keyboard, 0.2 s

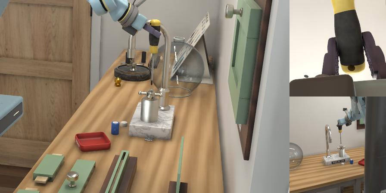R 49 254 1367, 82 51 25, -29 1 96, 32. Base. Camera 1415, 2 32 95, 100 -6 0

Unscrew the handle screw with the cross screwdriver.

> f1 s2 x31
